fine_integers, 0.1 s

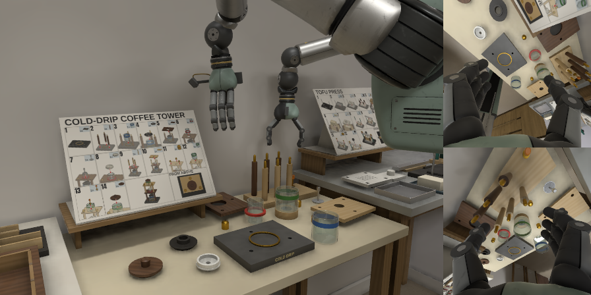R 529 -335 235, -3 9 -100, -90 -43 -1, 93, tips 0 -58 145, 23 52 146, 0 52 146, -23 52 146. L 535 36 352, -7 -7 -99, 43 -90 4, 98, tips 0 59 146, 23 -57 147, 0 -57 147, -23 -57 147. Base. Camera -13 815 466, 58 -79 -20, -81 -59 -1
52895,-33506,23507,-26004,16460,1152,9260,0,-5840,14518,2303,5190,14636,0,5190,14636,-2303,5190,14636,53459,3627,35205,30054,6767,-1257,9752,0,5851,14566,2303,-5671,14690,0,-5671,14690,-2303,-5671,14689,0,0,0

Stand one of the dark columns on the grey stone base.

56101,-36536,22085,-27470,14805,308,7552,0,-5040,14518,2303,4090,14636,0,4090,14636,-2303,4090,14636,53207,8324,32535,29241,8918,-1811,9244,0,5651,14666,2303,-5171,14690,0,-5171,14690,-2303,-5171,14690,-2,15,2
